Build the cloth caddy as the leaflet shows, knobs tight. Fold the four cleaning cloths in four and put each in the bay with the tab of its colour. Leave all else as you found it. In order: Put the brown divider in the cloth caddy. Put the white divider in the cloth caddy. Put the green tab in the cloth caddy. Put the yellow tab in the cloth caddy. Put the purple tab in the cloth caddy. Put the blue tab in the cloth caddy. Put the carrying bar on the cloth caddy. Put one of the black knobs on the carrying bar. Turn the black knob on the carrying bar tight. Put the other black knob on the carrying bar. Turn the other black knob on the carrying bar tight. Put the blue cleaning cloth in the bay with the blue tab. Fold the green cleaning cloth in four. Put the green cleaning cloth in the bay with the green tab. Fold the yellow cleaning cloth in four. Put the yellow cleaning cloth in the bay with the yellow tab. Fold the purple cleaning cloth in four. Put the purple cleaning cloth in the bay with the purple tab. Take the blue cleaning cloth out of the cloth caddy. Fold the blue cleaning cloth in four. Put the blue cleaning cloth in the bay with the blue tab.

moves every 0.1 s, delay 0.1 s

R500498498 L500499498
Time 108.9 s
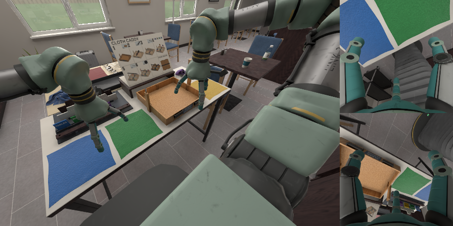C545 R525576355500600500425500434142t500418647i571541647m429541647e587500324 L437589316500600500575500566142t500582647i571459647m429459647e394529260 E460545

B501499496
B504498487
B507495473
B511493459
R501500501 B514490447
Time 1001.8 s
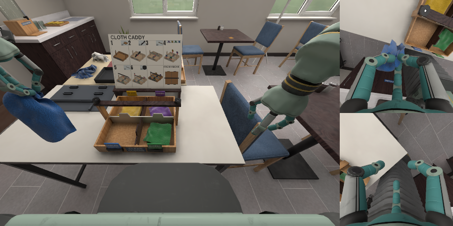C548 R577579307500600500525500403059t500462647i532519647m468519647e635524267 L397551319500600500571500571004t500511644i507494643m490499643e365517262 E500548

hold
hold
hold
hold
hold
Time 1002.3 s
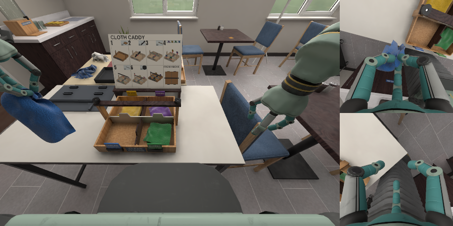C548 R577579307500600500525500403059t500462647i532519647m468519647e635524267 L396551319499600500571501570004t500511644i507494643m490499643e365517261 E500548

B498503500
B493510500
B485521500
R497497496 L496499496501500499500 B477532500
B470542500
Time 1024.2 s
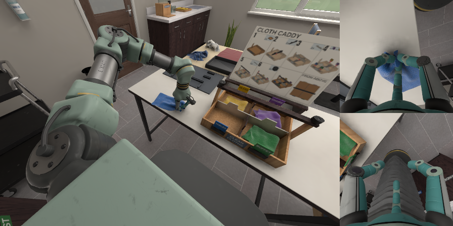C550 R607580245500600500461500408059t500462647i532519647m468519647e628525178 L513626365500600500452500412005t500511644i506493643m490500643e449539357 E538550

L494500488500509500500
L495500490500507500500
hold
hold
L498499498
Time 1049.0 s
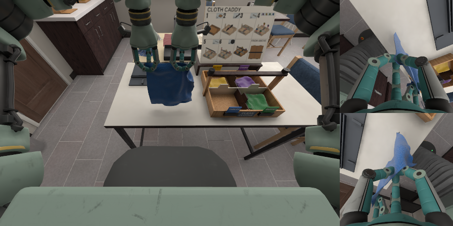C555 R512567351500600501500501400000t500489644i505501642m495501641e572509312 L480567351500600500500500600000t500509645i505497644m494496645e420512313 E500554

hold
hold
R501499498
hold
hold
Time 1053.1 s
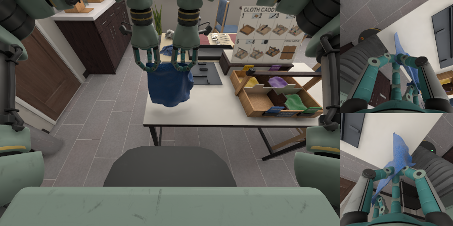C554 R515567353500600501502501400000t500489644i505501642m495501641e575510316 L482567353500600500498500600000t500509645i505497644m494496645e423512314 E500554

hold
hold
hold
hold
hold
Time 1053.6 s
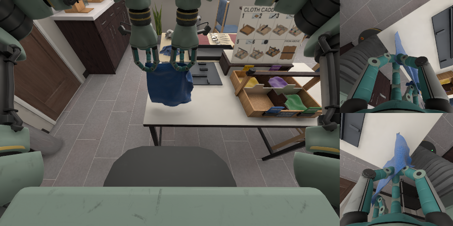C554 R513567353500600501502501400000t500489644i505501642m495501641e574510316 L480567353500600500498500600000t500509645i505497644m494496645e422512313 E500554

hold
hold
hold
hold
R499500503 L498500503
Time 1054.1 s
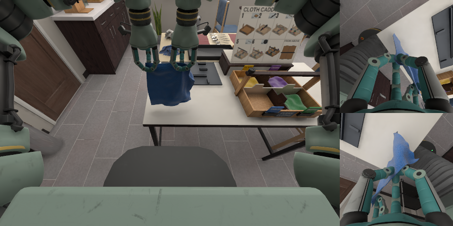C554 R513567353500600501502501400000t500489644i505501642m495501641e574510316 L480567353500600500498500600000t500509645i505497644m494496645e422512313 E500554

R498501507 L497501508
R496502514 L495502514
R494503519 L494503520
R492504525 L492504524
R491504528 L492504528
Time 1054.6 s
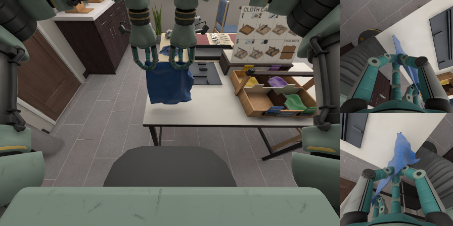C554 R511568358500600500502500400000t500489644i505501642m495501641e569511317 L478568359500600500498500600000t500509645i505497644m494496645e423513315 E500554

R490505530 L491505530
R490504531 L491505531500501500500
R490505532500501500500 L490505532
R491505532 L490505532
R491505532 L490505532
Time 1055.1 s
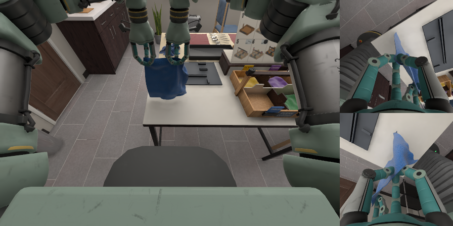C554 R508570369500600500501500400000t500489644i505501642m495501641e560514319 L475570369500600500499500600000t500509645i505497644m494496645e427515316 E500554

R491505532 L490505531
R491505530 L491505529
R492506527 L491505527501501501500
R493508521 L493507522
R494511514e438540495 L494511516
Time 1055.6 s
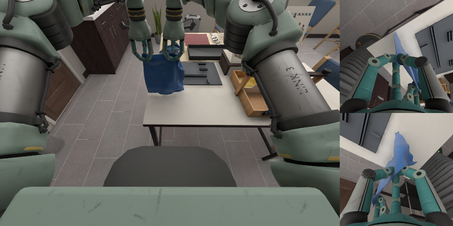C554 R504573383500600499501499400000t500489644i505501642m495501641e538523321 L471573382500600500499500600000t500509645i505497644m494496645e437519320 E500554

R497513505e468525500 L496513508
R499514497 L498515501
R501515492501501500500 L499515495
R503517487 L501516490501500500500
R502518484 L501517486
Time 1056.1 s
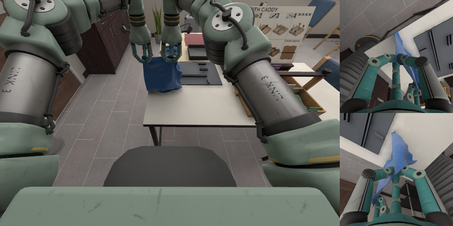C554 R503579384500600500501500400000t500489644i505501642m495501641e537526321 L470579384500600500500500600000t500509645i505497644m494496645e437523321 E500554

R502518480502500501500 L501518482502500500500
R501517477503500501500 L500518479503500499500
R501516475504500500500 L500517476
R500516474504500500500 L500516475503500499500
R500515473504500500500 L501515474503500500500
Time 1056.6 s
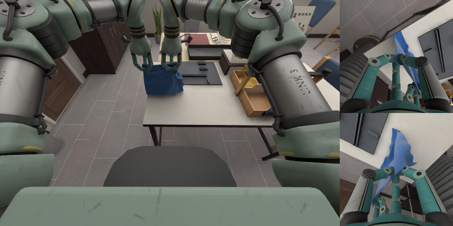C554 R503586377500600504500504400000t500489644i505501642m495501641e552524323 L470586377500600503500497600000t500509645i505497644m494496645e426525319 E500554

R500515473503500501500 L500515474504500500500
R501515473503500501500 L500515473504500500500
R501514473503500501500 L500514473504500500500
R501513472503500500500 L501513473503500500500
R501512472504500500500 L500512473503500500500
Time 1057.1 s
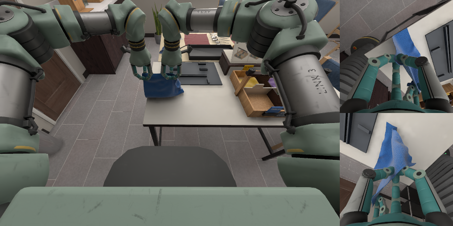C554 R503591369500600508500508400000t500489644i505501642m495501641e560524323 L470591369500600508500492600000t500509645i505497644m494496645e418527318 E500554

R500512472504500500500 L501512472503500500500
R501512472504500500500e514508501 L500512472504500500500
R500512472503500500500 L500512472504500500500
R501512472503500500500 L500512472504500500500
R500512472503500500500 L500512472504500500500
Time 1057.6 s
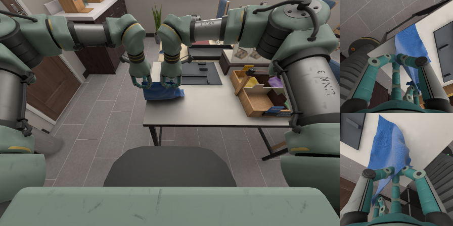C554 R503597358500599513500513401000t500489644i505501642m495501641e567526323 L470597358500599513500487599000t500509645i505497644m494496645e410529315 E500554

R501512473504500500500 L501512472504500500500
R500512473504500500500 L501511473504500500500
R501512474505500500500 L501511474504500500500
R501512474505500500500 L501512474504500500500
R501512475505500500500 L500512475505500500500
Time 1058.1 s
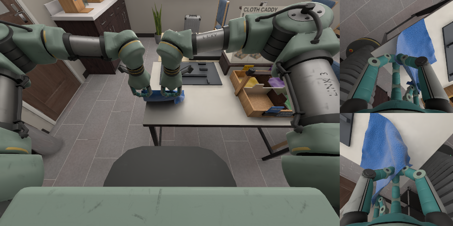C554 R503602348500598519500519402000t500489644i505501642m495501641e570527323 L470601349500598519500481598000t500509645i505497644m494496645e406532313 E500554

R500512475505500500500 L500512475505500500500
R500511476505500500500 L500512476506500500500
R500511476505500500500 L500511476506500500500
R501511476506500500500 L500511476506500500500
R501511477505500500500 L501511477505500500500
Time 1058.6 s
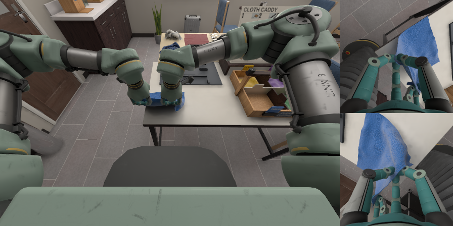C554 R503606340500597525500525403000t500489644i505502642m495502641e570528324 L470606340500597526500474597000t500509645i505497644m494496645e403534313 E500554

R501510479505500500500 L501510479505500500500
R500508483504500500500 L501508482
R500506486 L501506486503500500500
R500504491502500500500 L500503490
R501502494
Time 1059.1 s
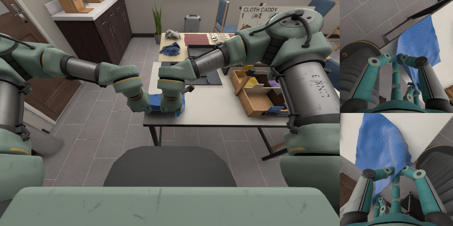C554 R503610334500595530500530405000t500489644i505502642m495502641e568530324 L470610334500595531499469595000t500509645i505497644m494496645e403536313 E500554

R501500497
hold
L501499499
hold
hold
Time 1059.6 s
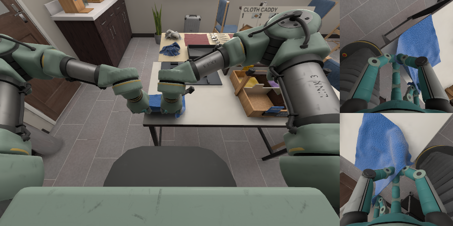C554 R503610334500595531500531405000t500489644i505502642m495502641e568530324 L470610334500595531499469595000t500509645i505497644m494496645e403537313 E500554

hold
hold
R501500497 L501500497501500500500
R501502495501500500500 L501502495
R501504492502500500500 L501504492502500500500
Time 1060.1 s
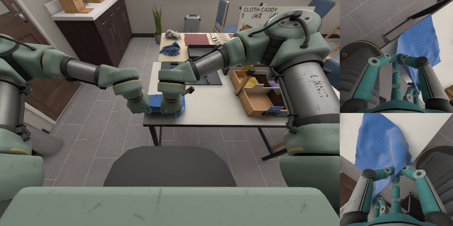C554 R503610333500595531500531405000t500489644i505502642m495502641e568530324 L470610334500595531499469595000t500509645i505497644m494496645e403537313 E500554

R500506490 L501505490502500500500
R500507488503500500500 L501507488503500500500
R500508487503500501500 L500508487503500500500
R500509487504500501500 L500509487503500500500
R501509488 L500509488503500500500
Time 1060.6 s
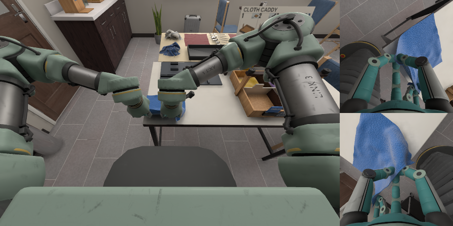C554 R503613330500594534500534406000t500489644i505502642m495502641e567531325 L470613330500594534499466594000t500509645i505497644m494496645e403538314 E500554

R501510489503500500500 L501510489503500500500
R501511491503500500500 L501511491503500500500
R501512492 L501512492
R501512493502500500500 L500512493502500500500
R501512494502500500500 L501512494502500500500
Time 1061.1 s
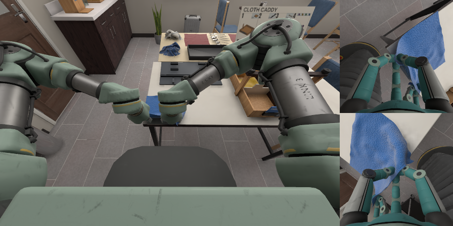C554 R503618327499593537500537407000t500489644i505502642m495502641e564535326 L470618327500593537499463593000t500509645i505497644m494496645e405542315 E500554

R500511495 L501511494502500500500
R500511495 L501511495
R500511496501500500500 L500510497
R501510497 L500510498
R501510498 L500510498
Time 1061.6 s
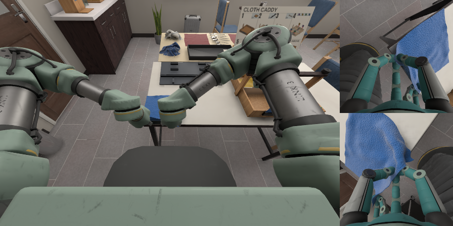C554 R503622325500592539500539408000t500489644i505502642m495502641e562538326 L470622326500592539499461592000t500509645i505497644m494496645e406546316 E500554

R501509499 L501509498
R501508499 L501508498
R501507499 L501506498
R501505499 L501505499
hold
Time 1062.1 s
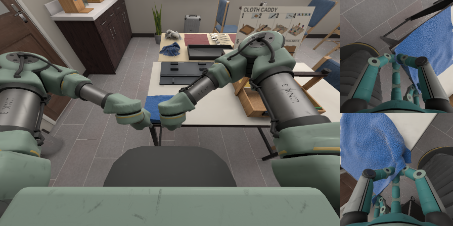C554 R503626325499592539500539408000t500489644i505502642m495502641e561540327 L470626325500592539499461592000t500509645i505497644m494496645e406548316 E500554

hold
hold
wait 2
R501498499503500500500
R501498499506500500500t500511494i488494492m512495493
R502497500511500500500t500498500i503503501m498503501e486493500
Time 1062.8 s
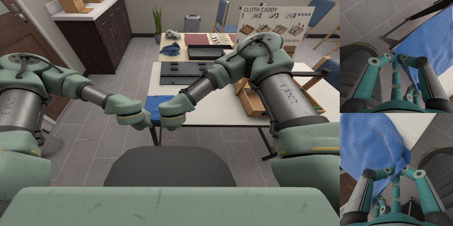C554 R503626325500592540500540408000t500489644i505502642m495502641e561541327 L470626326500592539499461592000t500509645i505497644m494496645e406549316 E500554

R503497501514500500500t500492502i511507504m490507504
R506497502515500500500t500483503i520512505m480512505
R508498502514500500500t500481503i520512504m480512504
R510498502510500500500t500488501i513508502m487508502
R511499501e497494499
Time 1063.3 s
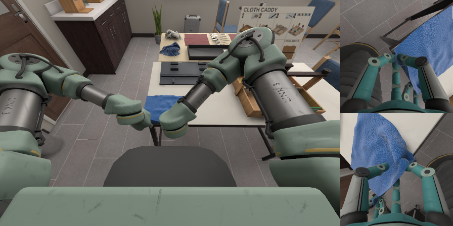C554 R505626327499584555500555416040t500471647i524514647m476514647e555539327 L470626326500592539499461592000t500509645i505497644m494496645e406549316 E500554

R512499500
R512499499
R512499498e506492499
R512499499e504491498
R512499499e503488498
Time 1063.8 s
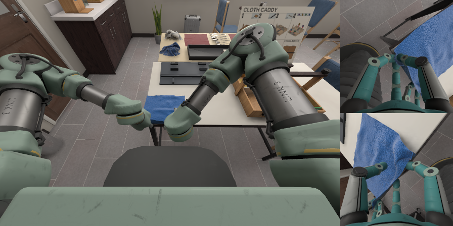C554 R509626327499582557500557418047t500469647i527516647m473516647e555537326 L470626326500592539499461592000t500509645i505497644m494496645e406549316 E500554

R511499499e503488498
R512499499e501488497
R511499499e500488497
R512499499e500487497
R511499498e499486497
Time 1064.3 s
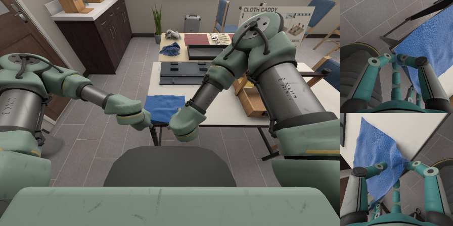C554 R513626327499582558500558418047t500469647i527516647m473516647e555531325 L470626326500592539499461592000t500509645i505497644m494496645e406549316 E500554

R511499499e496484496
R510499499e494483496
R509499499e493484496
R507499499e493487496
hold
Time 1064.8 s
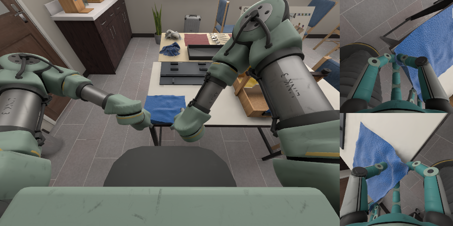C554 R517626327499582557500557418047t500469647i527516647m473516647e552525324 L470626326500592539499461592000t500509645i505497644m494496645e406549316 E500554

hold
hold
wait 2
R501499498499500500500
R500499497t500501500i499499500m501500500
R500500496497500500500
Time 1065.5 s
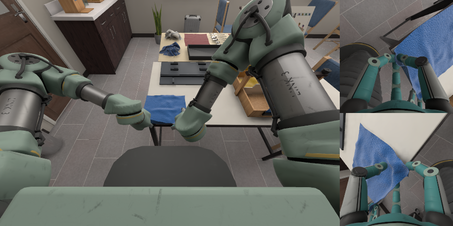C554 R517626327499582557500557418047t500469647i527516647m473516647e551524323 L470626326500592539499461592000t500509645i505497644m494496645e406549316 E500554

R499501495496500500500i497498499m502499499
R499503494495500500500i499500500m501499500
R498504494494500500500t500501500
R498505496493500500500
R499506498493500500500
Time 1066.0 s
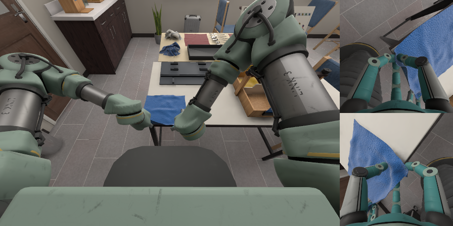C554 R517627325500585552500552415044t500470647i526515647m474515647e553524323 L470626326500592539499461592000t500509645i505497644m494496645e406549316 E500554

R499507499493500500500i500499500
R500508500493500500500
R500507500494500500500
R500507500495500501500
R500505499
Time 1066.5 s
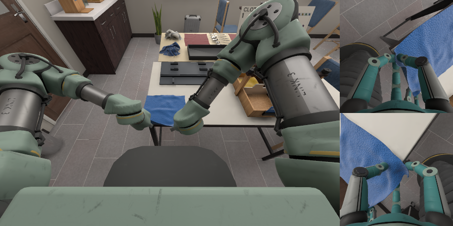C554 R516630325500590544500544410043t500471647i526514647m475515647e557526324 L470626326500592539499461592000t500509645i505497644m494496645e406549316 E500554

R500504499498500500500
R500503499
hold
hold
hold
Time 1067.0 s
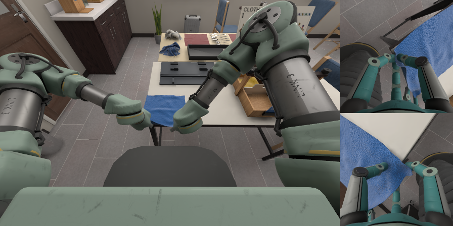C554 R516632325500591542500542409043t500471647i526514647m475515647e558527324 L470626326500592539499461592000t500509645i505497644m494496645e406549316 E500554

Ri498500500m501499500
R501499498t500508497i490495496m510494496
Rt500516494i480489491m519489491e499498500
R501498497t500522491i474485485m526485485
Rt500518492i480488488
R501499497t500512495i488493494m512493494
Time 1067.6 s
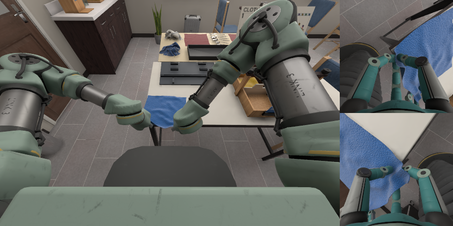C554 R516631325500590543501543410000t500488640i505503637m494502637e557527324 L470626326500592539499461592000t500509645i505497644m494496645e406549316 E500554

R501499498t500509497m509496497
R501498497
R501498497t500512495i488494494m512495495
R501498497t500514495i488494495
R501497498t500511497i491496498m508498499
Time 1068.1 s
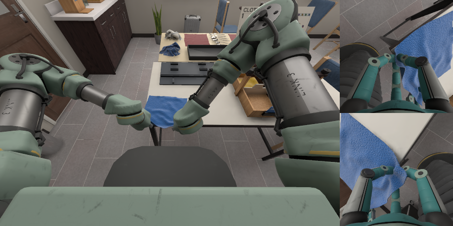C554 R516631324500590543501543410000t500487644i505502640m495501639e557526324 L470626326500592539499461592000t500509645i505497644m494496645e406549316 E500554

R501497499t500509497i493497498m507499499
R501496499t500508497i494497498m506499499
R500495500i493496497m507498498
R500494500t500511494i489493493m511495494
R500494499t500514493i486491490m514493491
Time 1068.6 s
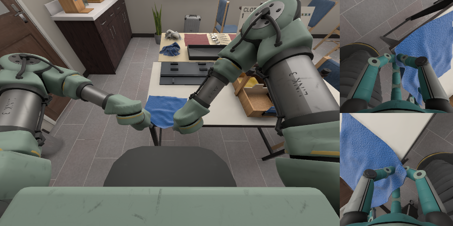C554 R516630324500591542501542409000t500489645i505504643m495502643e557525324 L470626326500592539499461592000t500509645i505497644m494496645e406549316 E500554

R501494499t500517490i482489486m518490487
R501494499t500518489i481488485m519490486
R501494499
R501494499
Rt500517490
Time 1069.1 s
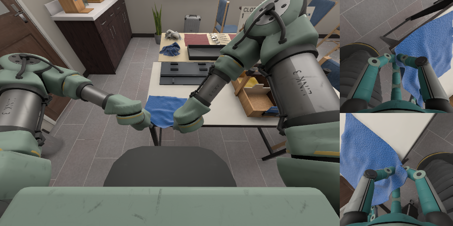C554 R516628324500591542500542409000t500490645i505504643m495502643e558523323 L470626326500592539499461592000t500509645i505497644m494496645e406549316 E500554

hold
hold
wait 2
R501498499499500500500 L500498498
R501497499498500500500 L500498497499500500500
R501496498497500501500 L500496495497500500500
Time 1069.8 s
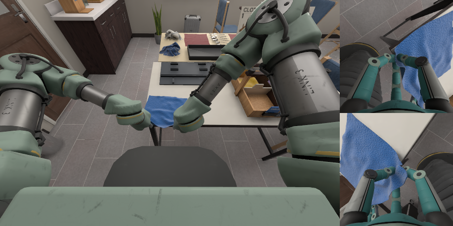C554 R516627324500591542501542409000t500490645i505504643m495502643e559523323 L470626325500592539499461592000t500509645i505497644m494496645e406549316 E500554

R500495497495500501500 L500495494495500500500
R501494497493500500500 L500494493493500500500
R501493497492500500500 L499493492492500500500
R502493496490500500500 L499493491491501501500e494494497
R501492496489500500500 L499493491491501500500e496491497
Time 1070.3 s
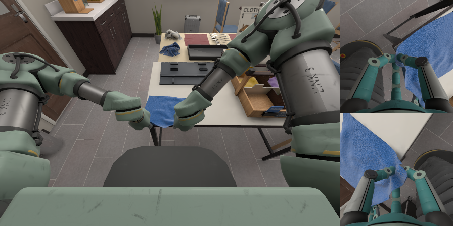C554 R516626324500594535500535406000t500490645i505504643m495502643e562521322 L470625323500595532499468595000t500509645i505497644m494496645e405548315 E500554

R501491495488500500500e520498497 L499493491491501500500e496493498
R501490496488500501500e520499497 L499493491491500500500
R501491495488500501500e520502498 L499493491491500500500
R501492495489500501500 L499493491491500500500
R501492496491500500500 L500492492491500500500
